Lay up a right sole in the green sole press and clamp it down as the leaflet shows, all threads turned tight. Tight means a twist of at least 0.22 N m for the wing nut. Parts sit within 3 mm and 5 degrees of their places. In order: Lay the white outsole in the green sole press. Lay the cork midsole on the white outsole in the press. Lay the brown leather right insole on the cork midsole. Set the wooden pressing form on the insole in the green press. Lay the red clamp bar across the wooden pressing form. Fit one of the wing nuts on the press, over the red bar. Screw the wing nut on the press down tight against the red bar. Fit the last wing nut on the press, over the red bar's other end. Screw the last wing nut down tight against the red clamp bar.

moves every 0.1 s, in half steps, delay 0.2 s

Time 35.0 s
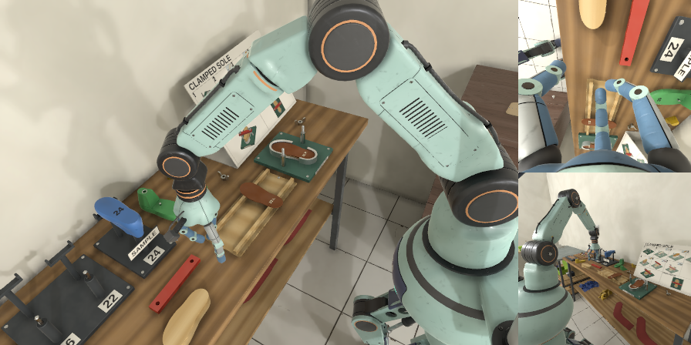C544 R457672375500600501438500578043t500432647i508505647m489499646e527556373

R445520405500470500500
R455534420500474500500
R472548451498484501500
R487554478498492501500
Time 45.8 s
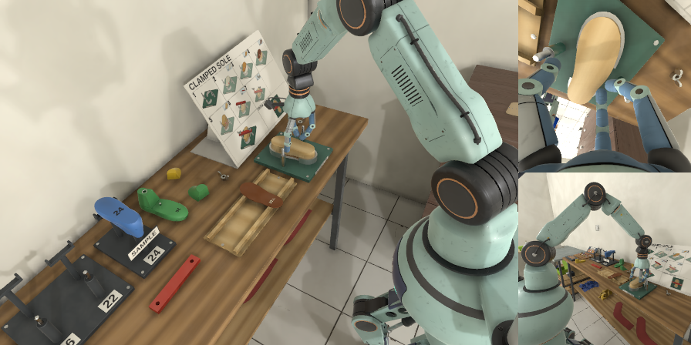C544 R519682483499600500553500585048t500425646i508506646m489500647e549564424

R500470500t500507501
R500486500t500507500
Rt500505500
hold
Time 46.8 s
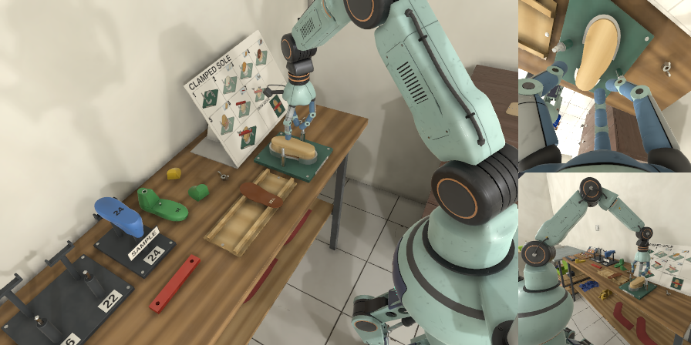C544 R519673483500600500554500584049t500433647i513508649m485500648e551560420

Rt500492499i538522493m464526493
Rt500495499
hold
hold
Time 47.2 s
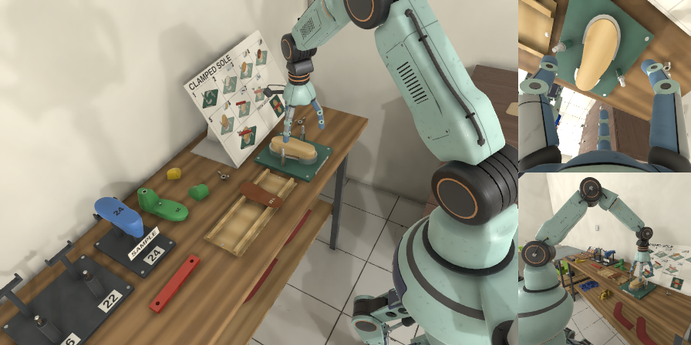C544 R519673483500600500554500584136t500419647i564537650m437536650e551560420

Rm499501499
R499500498500498500500t500506500i495497500m504498499
R486500482500492500500t500513500i489494500m510495500
R470500459500484500500t500512500i490494500m510494500
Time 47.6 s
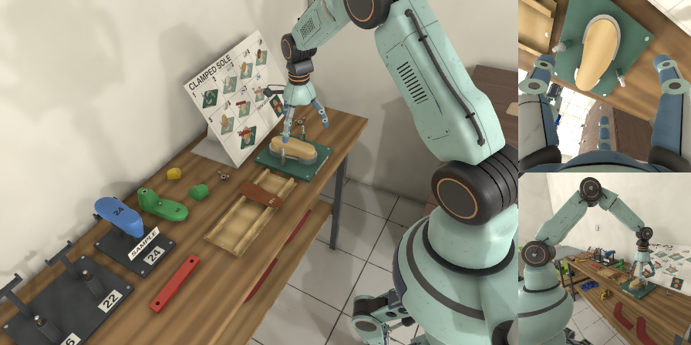C544 R519673483500600500554500584142t500418647i571541647m430540647e551560420

R450500433500472500500t500510500i491495500m510494500
R438500415500466500500t500506500i490495500m510494500
R431500403500462500500t500505500i490494500m510495500
R429500402499460502500t500505500i491494500m510494500
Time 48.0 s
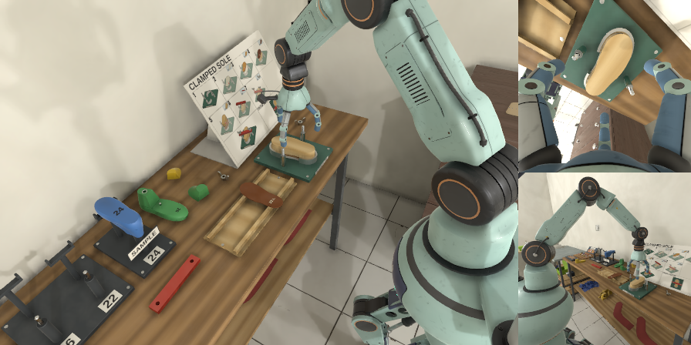C544 R513673474500600500543500590121t500431647i560534647m441534647e548558415

R427500402499460502500t500506500i491494500m510494500
R427500402500460500500t500508500i490494500m510494500
R427500400498460499500t500508500i490495500m510494499
R429500402498462501500t500509499i490495495m510494494
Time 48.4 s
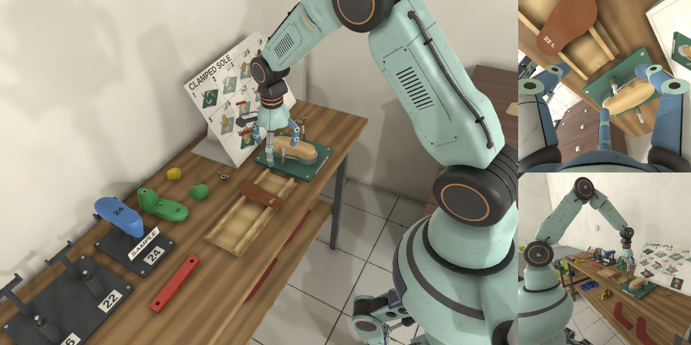C544 R498673453500600501515499599098t500438647i548527647m453527647e543554405

R431500403498462501500t500509500i490494491m510494490
R431500403498462499500t500508500i488493487m510494488
R427500402500460500500t500512495i496497494m504498494
R427500402499460502500t500512491i496498494m504498495
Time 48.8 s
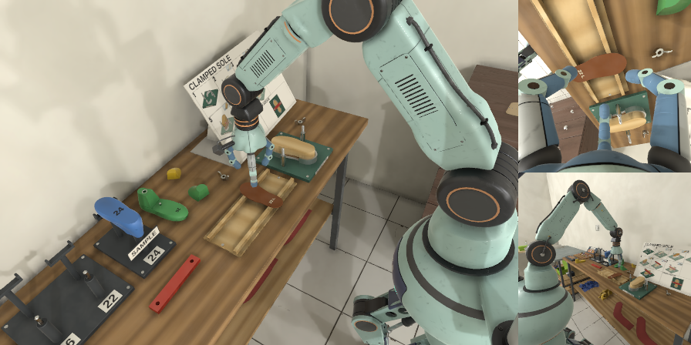C544 R483673432500600500486500599071t500449646i535520643m466519642e537554395

R429502402498460501500t500512489
R429502402498462499500t500509493i498499498m502499498
R428500404498462499500t500506500i494497497m506497497
R429500402499460502500t500499500i500500499m500500499
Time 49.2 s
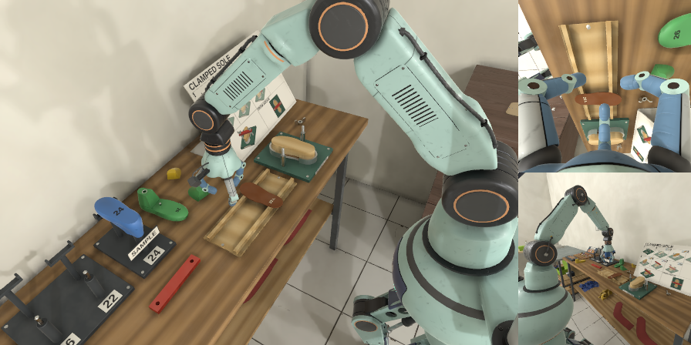C544 R467673410500600500456500590051t500464638i528516633m472516633e530556386

R427500400499460502500t500500497i500500499m500500499
R429502402498460501500t500501498i497498499m503498499
R428506404498462501500t500501497i501501501m498501501
R433514410499464502500
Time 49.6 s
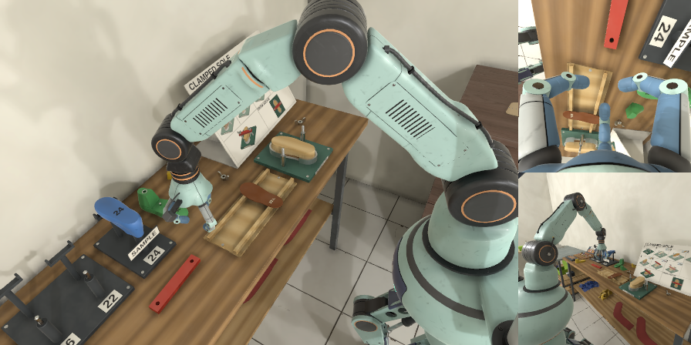C544 R452673389500600501432500574045t500468636i526515632m474515632e522562378

R449540428500472500500
R469566454500482500500
R485572479i501500500
R495560495498498501500
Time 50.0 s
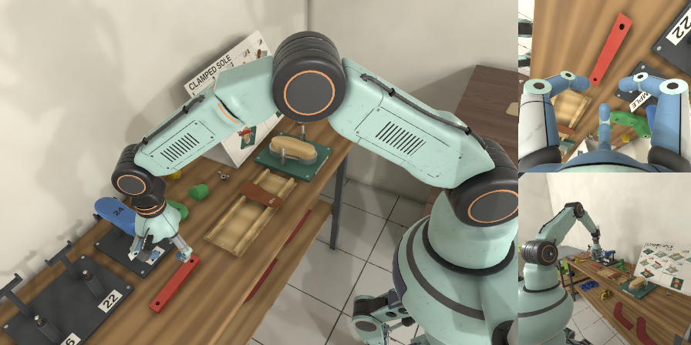C544 R438677370501600501416500554046t500469633i526516633m473515632e513572369

R499544502
R501530502
R500514500
hold
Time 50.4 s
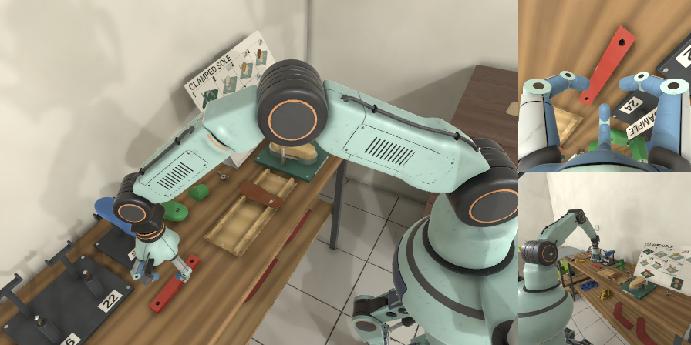C544 R436690367501600500413501550047t500469633i527516633m473516632e508581368

hold
hold
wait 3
R502518501
R502534501502498501500
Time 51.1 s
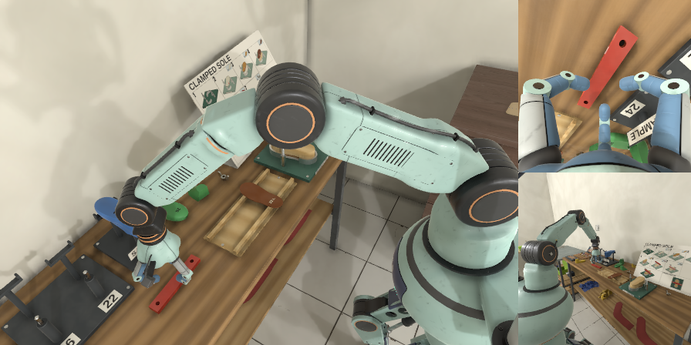C544 R436692367500600500414500550047t500469633i527516633m473516632e507581369

R500540500
R500534500
R500526500
R500518500
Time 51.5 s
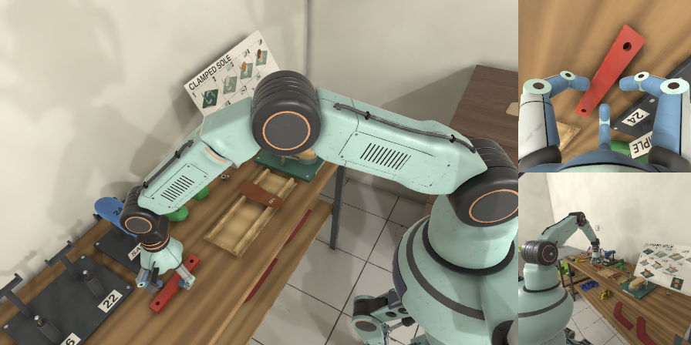C544 R436700367500600500413500550047t500469633i527516633m473516632e505586368

R500510500
hold
hold
Rt500504500i496498500m504498500
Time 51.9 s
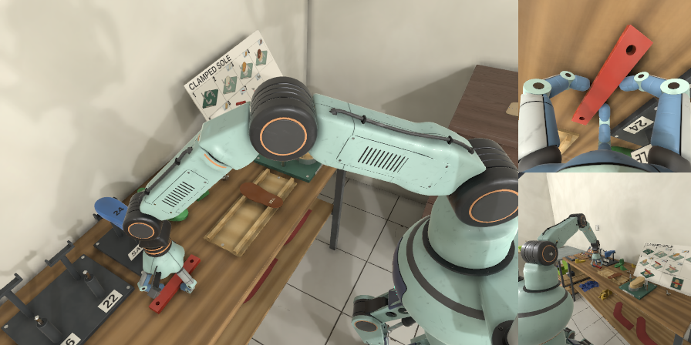C544 R436702367500600500413500550047t500469633i527515632m473516632e505587368

hold
Ri496498500m504498500
Ri496498500m504498500
Ri496497500m504497500
Ri496497500m500499500
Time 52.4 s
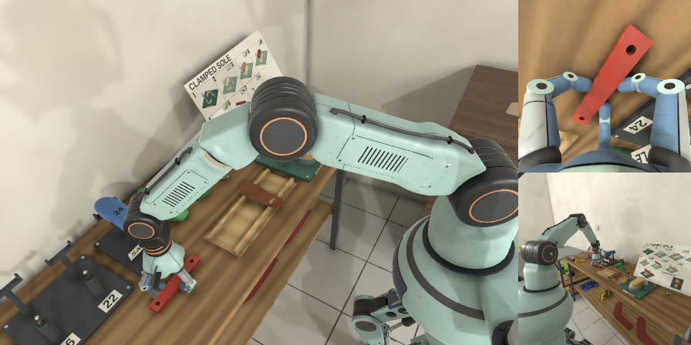C544 R436702367500600500413500550039t500472633i524514632m476514632e505587368

Ri496497500m499500500
Ri496497500
Ri495497500
hold
Ri495496499
Ri495496499
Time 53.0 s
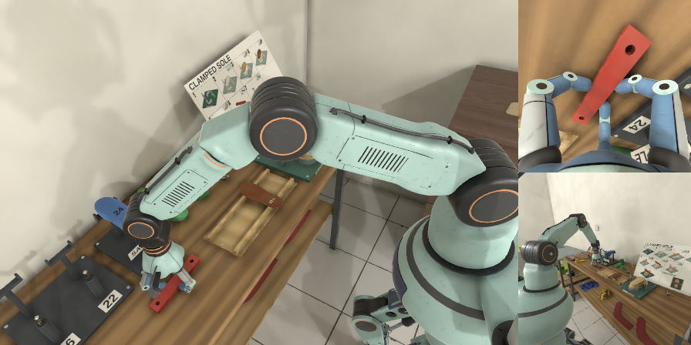C544 R436702367500600500413500550036t500471633i520512633m477514633e505587368

Rt500505498i496496497m505497498
Rt500509496i492493494m510494495
Rt500512494i489491491m513492492
Rm509494494
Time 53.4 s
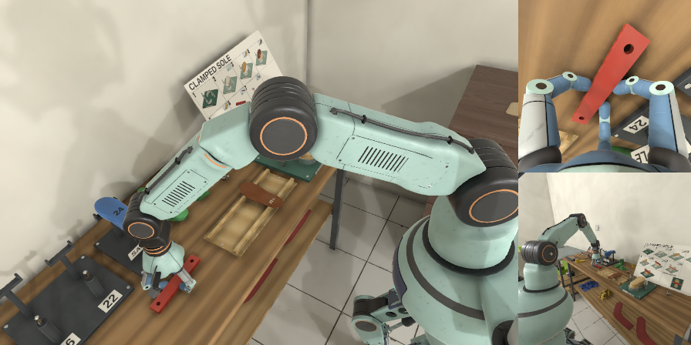C544 R436702367500600500413500550034t500471633i516511633m478513633e505587368

Rt500513494i492490493m506493496
Rt500512495m503493498
Ri495489495
hold
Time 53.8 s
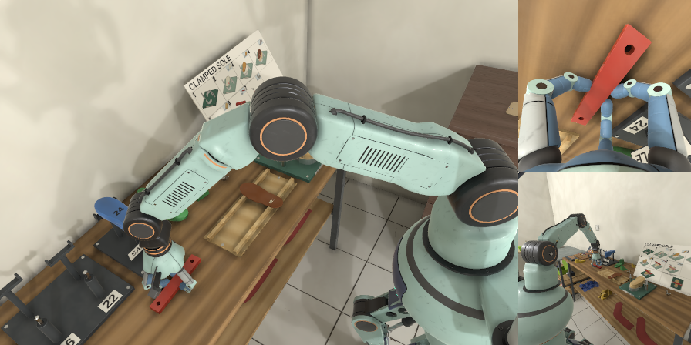C544 R436702367500600500413500550026t500472633i511512631m486512629e505587368

Rt500512494i496488494m502492497
R500488500
R500466500
R500434500t500513493i497487494m501492497
R500404500
R509392513
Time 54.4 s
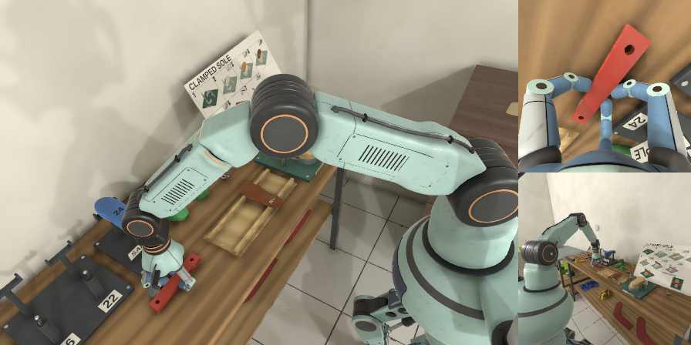C544 R436699367500600500413500550025t500472633i511512631m486512630e506585368

R524396535m500491498
R541424565
R555460587500502500500i498486495
R564486600
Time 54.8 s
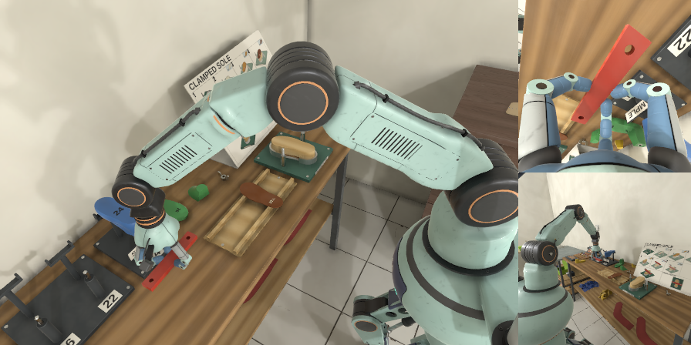C544 R439676373499600501413499549025t500472633i511511631m485511630e516569372

R568496603
R569498605
R569498605501502498500t500514492i499487494m499491498
R570496603
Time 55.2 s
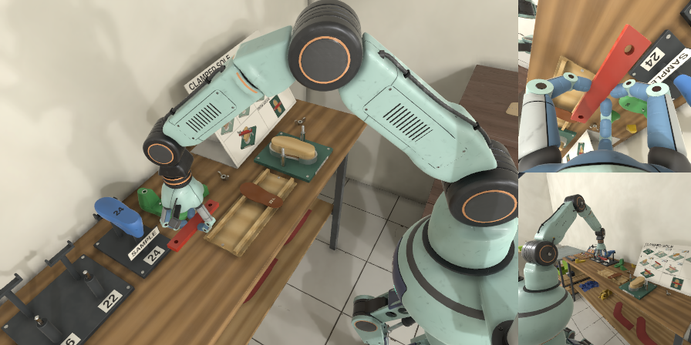C544 R451673391499600500414499550025t500472633i511511632m485511631e522562379

R570496603
R568496603
R567498605500502500500
R569498605
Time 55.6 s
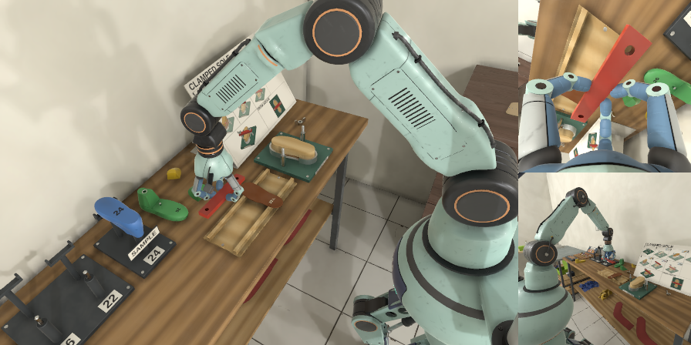C544 R466673414500600500414500551025t500472633i511511632m485511631e530557388

R568498603
R570498603
R568498603
R566498602502502499500
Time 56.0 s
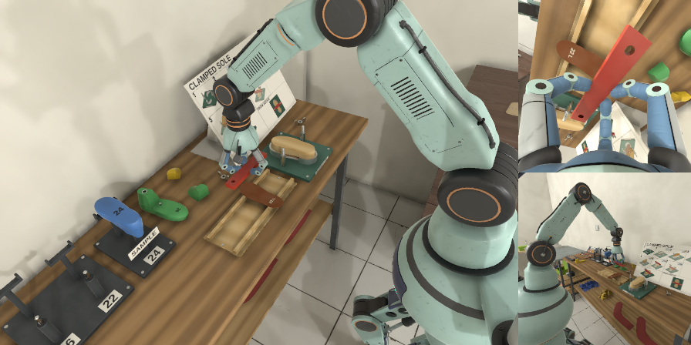C544 R481673437499600500414499552025t500472633i511511632m485511631e536556398

R568498603
R567498599
R559498590
R550498577500502500500
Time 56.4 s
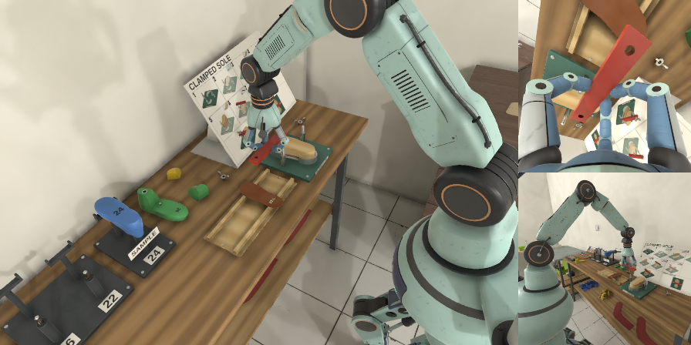C544 R496673459499600500415499552025t500472633i511511632m485511631e541557408

R541498563
R531498546
R521498530
R512496518
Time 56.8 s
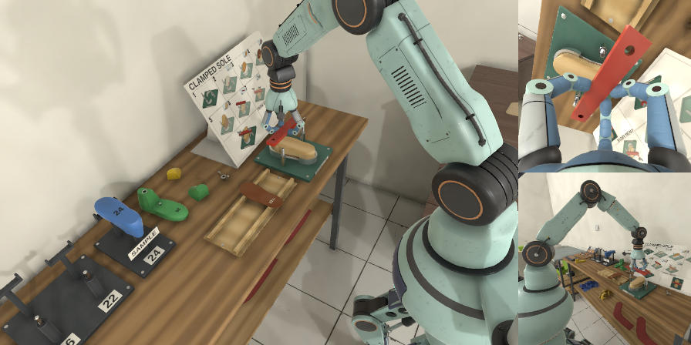C544 R508673478499600500415499553025t500472633i511511632m485511631e546561418

R504498507
hold
hold
R500496500501500498500
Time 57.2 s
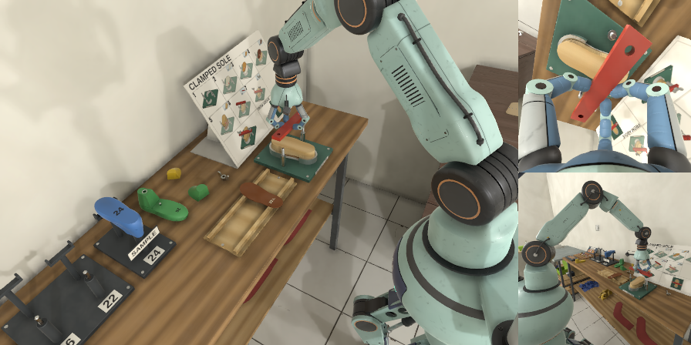C544 R510673481499600500415499553025t500472633i511511632m485511631e547562419

hold
hold
Rt500515491i500487495m498491498
hold
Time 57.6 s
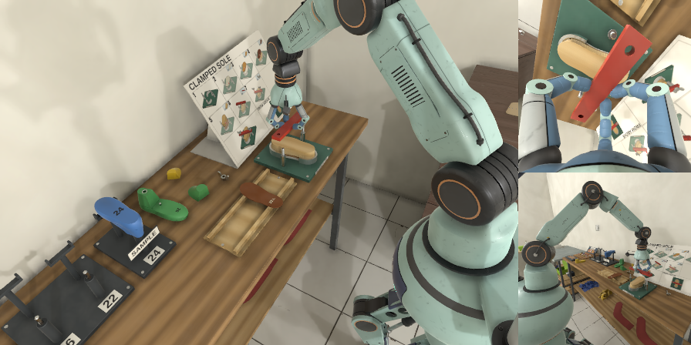C544 R510673481500600500415500553025t500472633i511511632m485511631e547562419

hold
R506512493502500501500
R513526489504498501500
R514530487
R511526490504500499500
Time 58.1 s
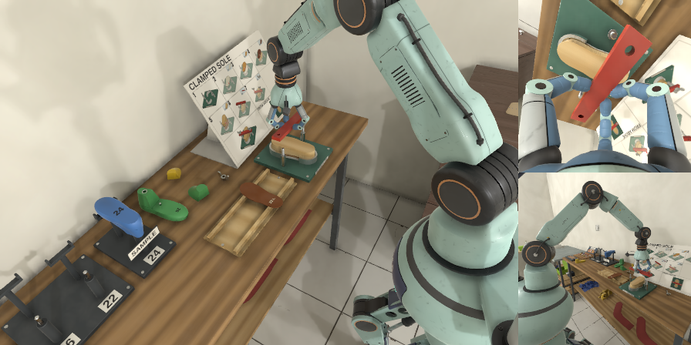C544 R511675480500600501415499553025t500472633i511511632m485511631e547562419

R505522495504500499500
R503518497
R500516500502500501500
R500514500
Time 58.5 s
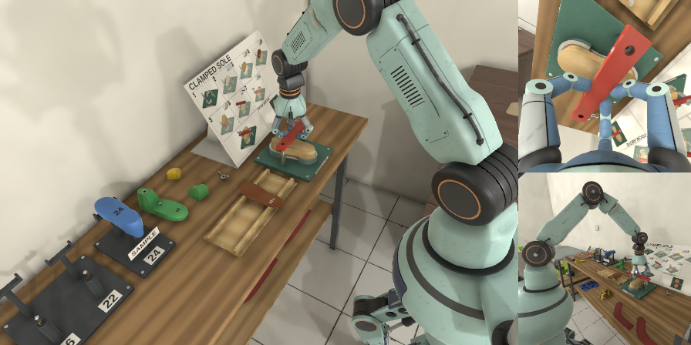C544 R513681479500600504415498552025t500472633i511511632m485511631e546562419

R500514500
R501516498
R501516498
R500514500
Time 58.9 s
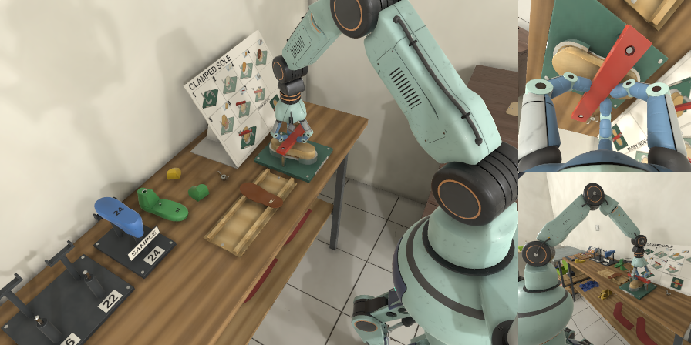C544 R513684479500600505415497552025t500472633i511511632m485511631e545564421

R500506500
hold
R501498498
hold
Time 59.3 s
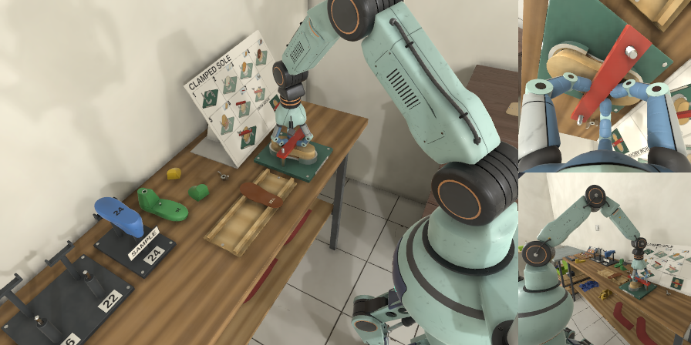C544 R513688479500600505415497552025t500472633i511511632m485511631e544565422

hold
R500498500
R500494500t500508496i498496498m500497499
R500482500498500499500t500501500i499500500m501500500
R501456504496502499500t500498503i502501500m498501500
R503428513496504499500t500496506i504501500m496502500
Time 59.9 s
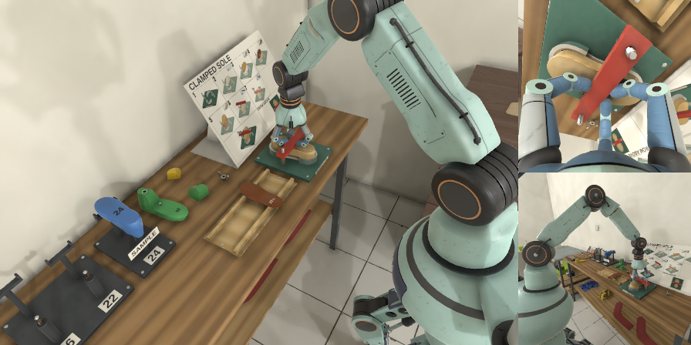C544 R513687479500600505415497552026t500472633i511512632m485511631e544565422

R511430538494516500500t500498504i509503500m492504500
R521460578494534500500t500498500i514505501m490504501
R526486606496546499500t500501494
R529498617498550499500i508502501
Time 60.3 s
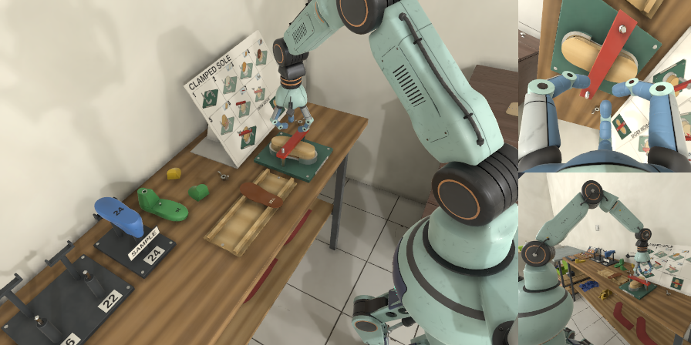C544 R514674485500600501420499560035t500469638i516513632m480514631e548562420

R530504613500550500500t500500497i504500500
R529510609502548501500
R524530595502540501500
R516558564502528501500i501500500
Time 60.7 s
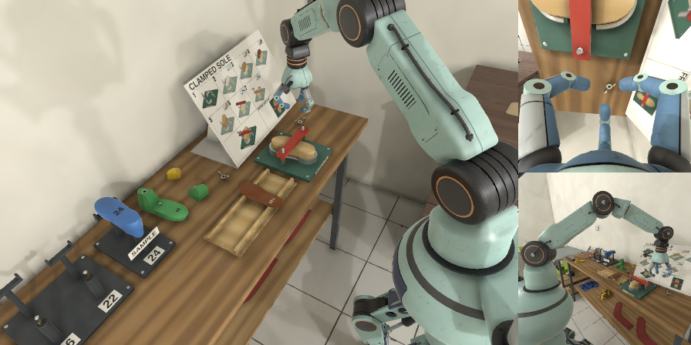C544 R520673509500600499447501585045t500469633i526516633m474516632e551575435

R508570533502516501500
R503566513
R499550502
R498534499
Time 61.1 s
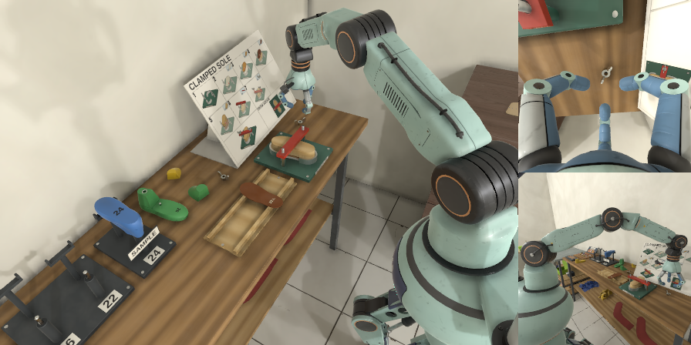C544 R524685521500600499464501593046t500469633i527516633m474516632e553593445

R500520500
hold
hold
hold
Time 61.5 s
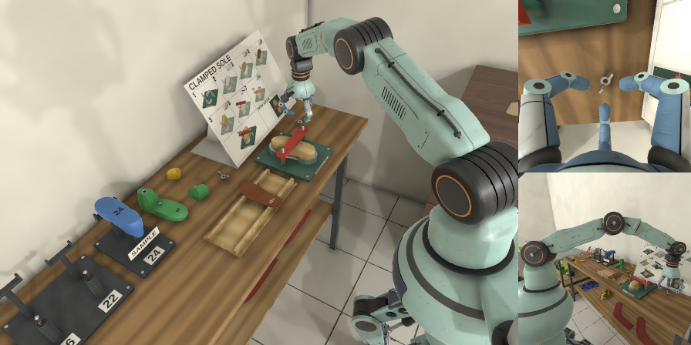C544 R523692522500600500464500593046t500469633i527516633m474516632e552597447

hold
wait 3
R499518502t500504500i496498500m503498501
R498534501
R498540501500498500500t500503500m503498500
